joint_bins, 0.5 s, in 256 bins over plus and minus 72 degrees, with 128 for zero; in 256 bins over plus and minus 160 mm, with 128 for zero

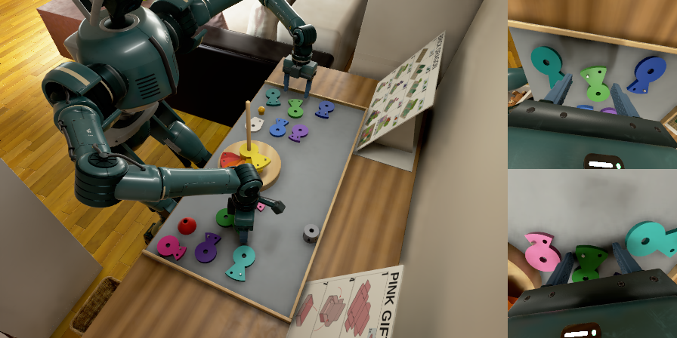R joints 102 37 -122 90 -78 68 25, 495 -216 762, -4 -3 -100, 38 -92 1, 72. L joints 111 69 -121 105 -81 74 118, 428 350 806, 0 -9 -100, 100 -7 0, 72. Torso joints 269. Base. Camera 714 -606 1564, -27 57 -78, 90 43 -1

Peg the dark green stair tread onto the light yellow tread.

128 128 128 128 128 128 128 60 128 128 128 128 128 128 128 167 128 128 128 128
